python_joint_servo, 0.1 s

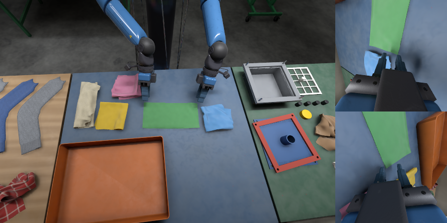R joints -43 -16 91 -33 -52 -26, 388 -60 51, 60 -3 -80, 79 -10 60, 35. L joints 7 -22 99 17 -48 -108, 389 205 57, 51 -15 -84, -85 1 -52, 28. Torso joints 841. Base. Camera 738 10 704, -39 5 -92, 0 100 6
right.servo_j([-0.749, -0.271, 1.587, -0.574, -0.912, -0.448])
right.gripper.move(0.035)
left.servo_j([0.122, -0.392, 1.729, 0.293, -0.832, -1.885])
left.gripper.move(0.028)
torso.move(0.841)
base.move(0.000, 0.000, 0.000)

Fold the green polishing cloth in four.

right.servo_j([-0.695, -0.241, 1.639, -0.427, -1.027, -0.514])
right.gripper.move(0.038)
left.servo_j([0.115, -0.388, 1.791, 0.247, -0.923, -1.829])
left.gripper.move(0.030)
